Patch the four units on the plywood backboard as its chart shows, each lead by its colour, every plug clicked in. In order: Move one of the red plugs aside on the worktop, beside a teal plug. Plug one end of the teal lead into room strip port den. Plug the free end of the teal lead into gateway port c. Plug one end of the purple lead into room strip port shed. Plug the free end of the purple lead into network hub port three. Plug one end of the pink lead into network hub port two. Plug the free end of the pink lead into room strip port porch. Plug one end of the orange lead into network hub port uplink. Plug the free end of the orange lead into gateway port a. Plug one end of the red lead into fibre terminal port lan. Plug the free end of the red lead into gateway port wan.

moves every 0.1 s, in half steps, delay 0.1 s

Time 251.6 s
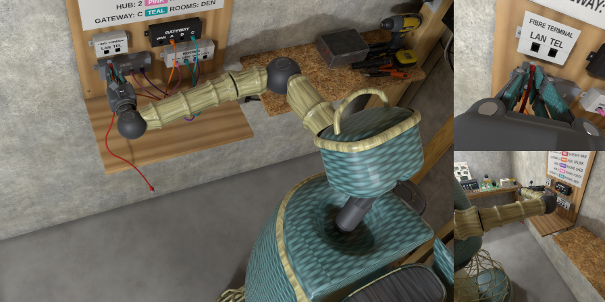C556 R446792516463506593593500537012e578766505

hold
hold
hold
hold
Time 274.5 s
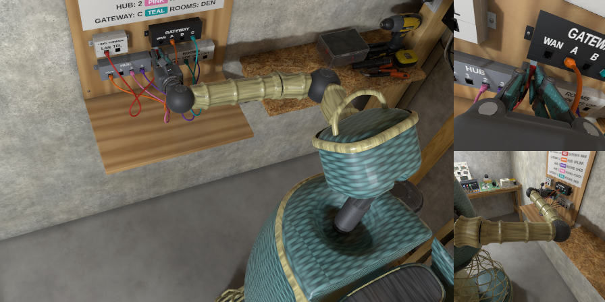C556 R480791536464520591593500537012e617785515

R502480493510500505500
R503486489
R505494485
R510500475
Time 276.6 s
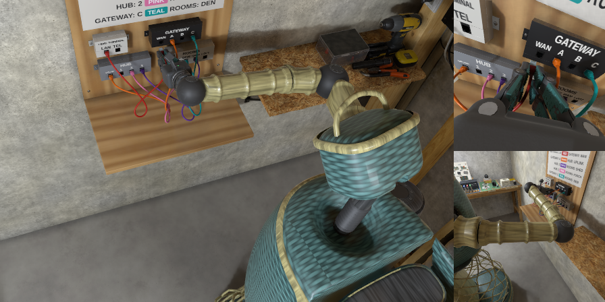C556 R486785530460538583590498544012e623780517

R510482496481492490500
hold
R500500500
hold
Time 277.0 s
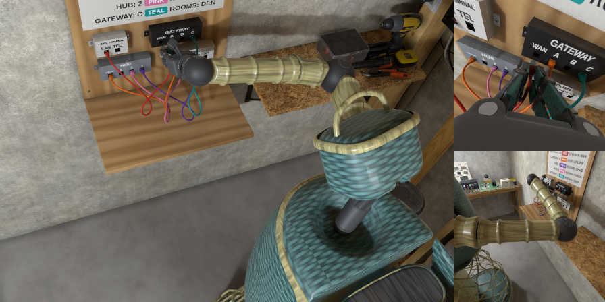C556 R489781529459553574587499549012e626775518

hold
hold
hold
hold
R497496503481502490500e486496499
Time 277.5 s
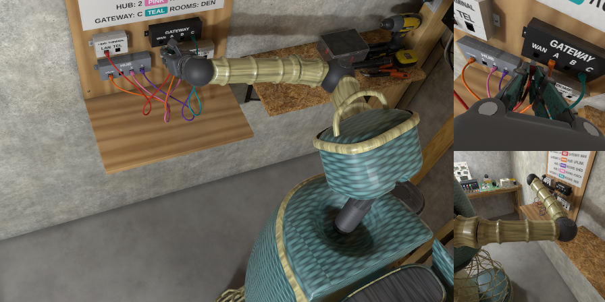C556 R489781529459553574587499549012e626775518

R495494507466502482500
R494494511472502487500
R494498514
R494498514
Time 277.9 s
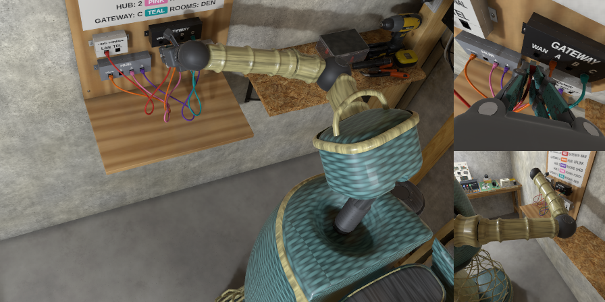C556 R488780530465568564588500548012e622773518

R495498515
R494500514
R494500511
R497498505
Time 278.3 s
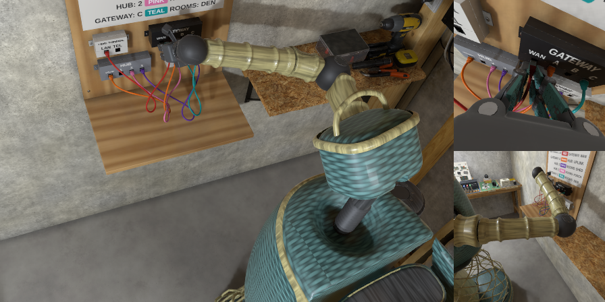C556 R487780534465568564588500548012e621773518

hold
R500496506
R500494506
R501494507
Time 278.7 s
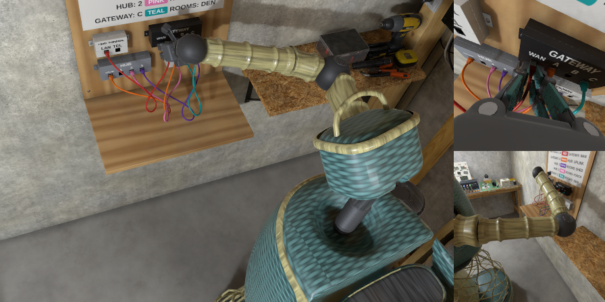C556 R486780534465569564588500548012e621772518

R502496509
R504498507
R505500509
R501502507505506503500
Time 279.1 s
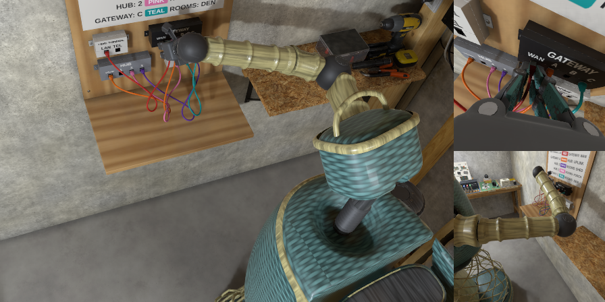C556 R487779534465569563587500549012e622772518

R497504505511512506500
R496506504512514505500
R496506504512512505500
R496504504510508505500
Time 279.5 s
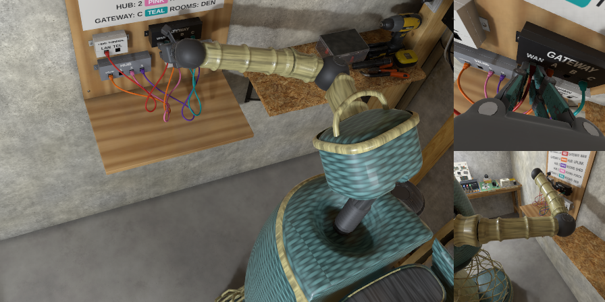C556 R486780535466564569590500544012e620773518

R496502504505506503500
hold
hold
hold
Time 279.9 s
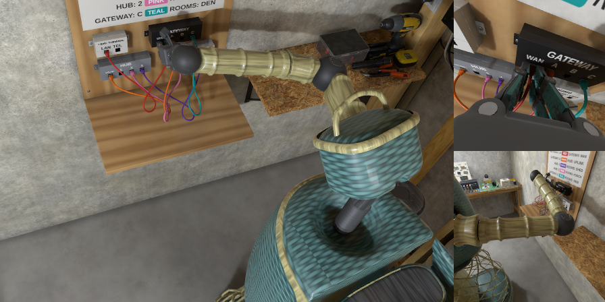C556 R485781536469559574592500539012e618773517

hold
R500500500503502500500
R499502501507504502500e496508498
R499504501521502508500
R499506501533500513500
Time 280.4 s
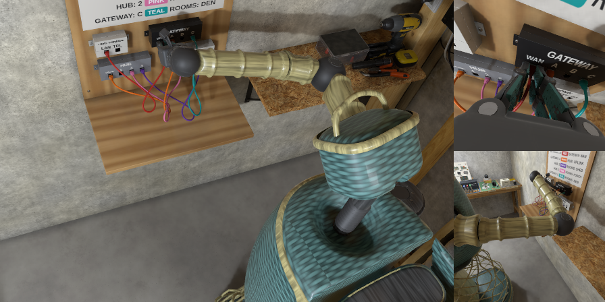C556 R485781536469557576593500537012e618774517

R499506501539500516500
R499504501540500518500
R499502501540500518500
R499502501540500518500
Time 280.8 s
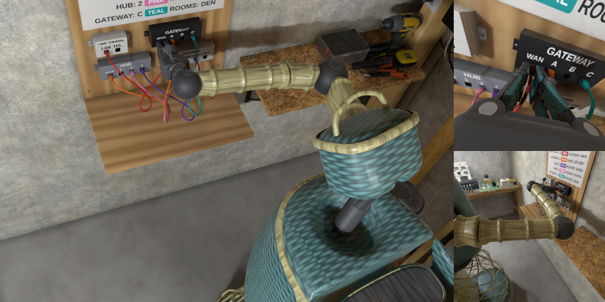C556 R485783537464527589593500537012e621777517

R498502504539500516500
R499502501535500515500e502522496
R500498500511500503500
R502496496485500492500
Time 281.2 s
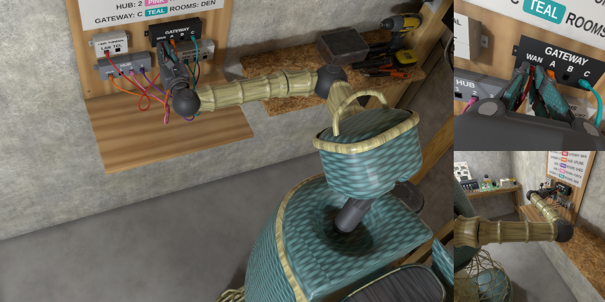C556 R484784537463499593593500537012e622781517

R502496496482500492500
hold
hold
hold
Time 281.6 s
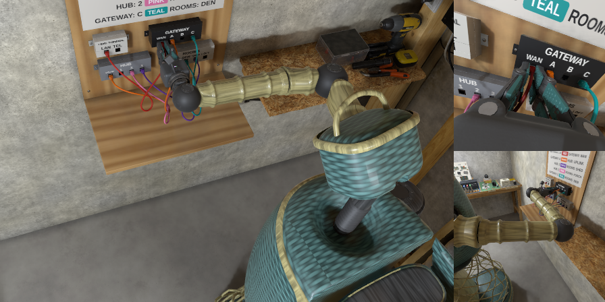C556 R485783537463510592593500537012e622780517

hold
R498500504503500500500
R495502510504500502500
R495500510501500501500
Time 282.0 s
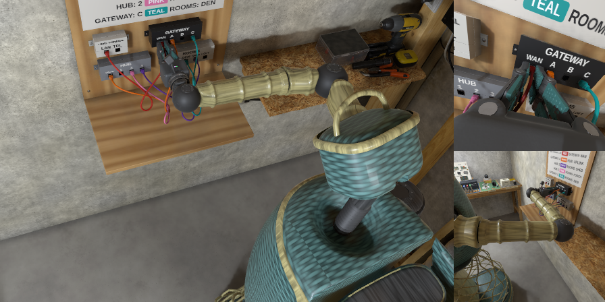C556 R484783537463508593593500537012e622780517

R495500510497500500500
hold
R497500508
R500500500
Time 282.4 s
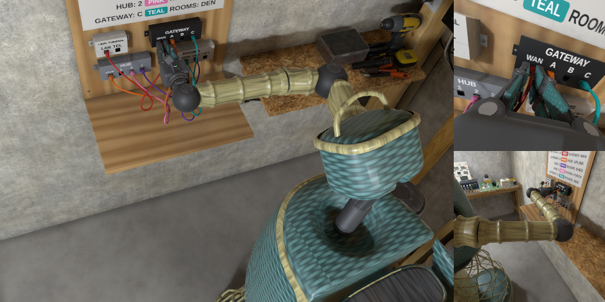C556 R484783537463508593593500537012e621780517

R503500495
R503500492
hold
hold
R505502490504496502500
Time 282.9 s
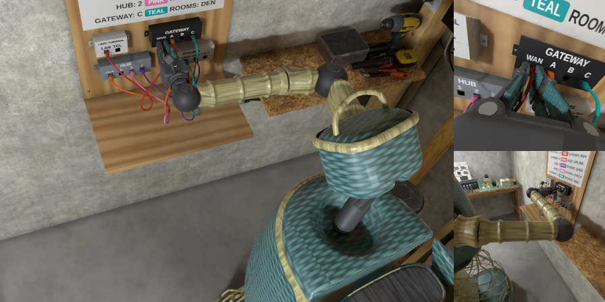C556 R484783537463509593593500537012e622780517

R506504489508494503500
R505500488496502498500
R504496483483510493500
R504498486492506497500
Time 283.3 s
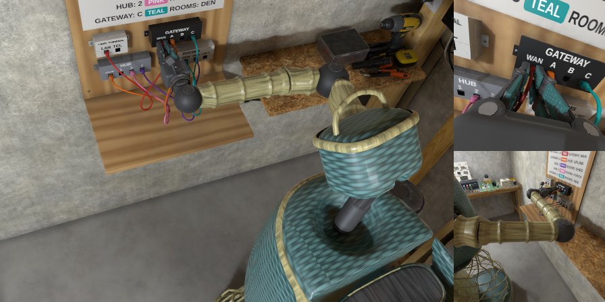C556 R484783537462508592592500538012e622780517

R503502489505498503500
hold
R506500489503498503500
hold
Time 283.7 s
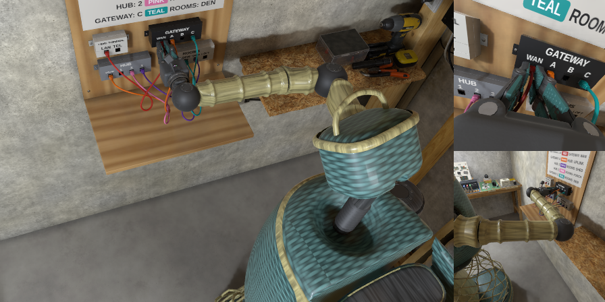C556 R484783537464510593593500537012e621779517

hold
hold
hold
R505500488501500501511
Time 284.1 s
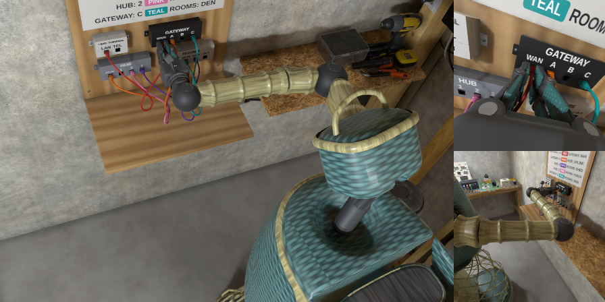C556 R484783537463510592593500537012e622779517

hold
R503500492
hold
hold
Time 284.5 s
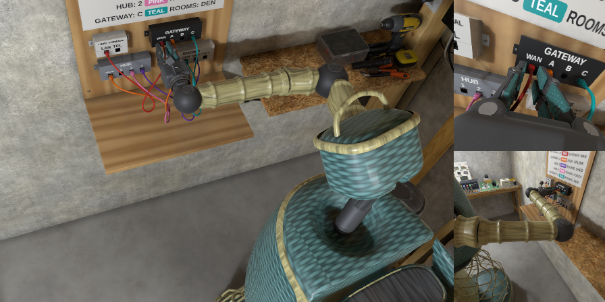C556 R485783536463510592593500537023e622780517

R502498496
R503494489
R505484485
R507474483
